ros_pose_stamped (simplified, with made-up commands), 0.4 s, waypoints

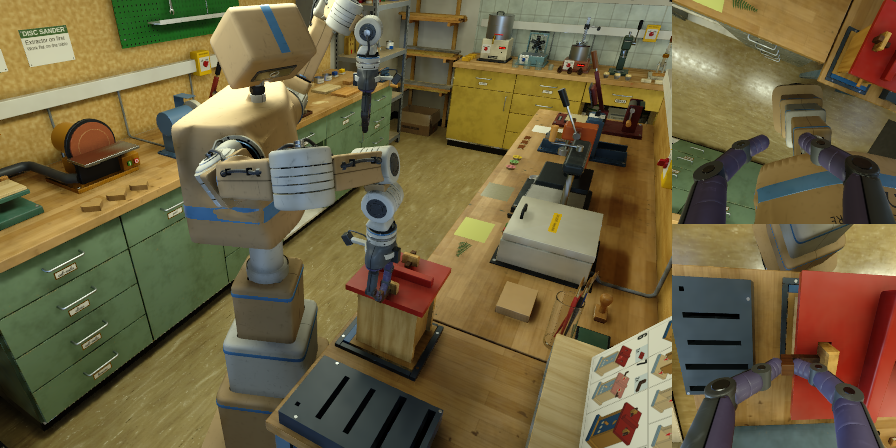R 344 -290 186, 3 6 -100, 39 92 7, 5, tips 0 -8 144, 0 14 145. L 270 129 425, 0 0 -100, 0 -100 0, 30, tips 0 23 146, 0 -23 146. Base. Camera 353 -1064 813, -12 85 -51, 99 14 1
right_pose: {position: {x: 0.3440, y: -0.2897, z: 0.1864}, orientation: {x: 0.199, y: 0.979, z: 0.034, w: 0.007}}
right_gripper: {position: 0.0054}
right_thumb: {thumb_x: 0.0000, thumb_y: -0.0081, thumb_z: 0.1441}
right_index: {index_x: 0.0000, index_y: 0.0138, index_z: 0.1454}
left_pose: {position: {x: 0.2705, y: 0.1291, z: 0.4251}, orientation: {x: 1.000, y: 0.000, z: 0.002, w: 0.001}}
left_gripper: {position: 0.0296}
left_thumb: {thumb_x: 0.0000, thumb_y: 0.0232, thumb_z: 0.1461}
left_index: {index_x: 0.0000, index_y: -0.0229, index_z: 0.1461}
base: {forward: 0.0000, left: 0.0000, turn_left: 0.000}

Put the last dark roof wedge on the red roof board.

right_pose: {position: {x: 0.3439, y: -0.2893, z: 0.1863}, orientation: {x: 0.198, y: 0.980, z: 0.034, w: 0.007}}
right_gripper: {position: 0.0109}
right_thumb: {thumb_x: 0.0000, thumb_y: -0.0116, thumb_z: 0.1446}
right_index: {index_x: 0.0000, index_y: 0.0170, index_z: 0.1458}
left_pose: {position: {x: 0.2703, y: 0.1292, z: 0.4252}, orientation: {x: 1.000, y: 0.000, z: 0.002, w: 0.002}}
left_gripper: {position: 0.0301}
left_index: {index_x: 0.0000, index_y: -0.0236, index_z: 0.1461}
base: {forward: 0.0002, left: 0.0002, turn_left: 0.000}
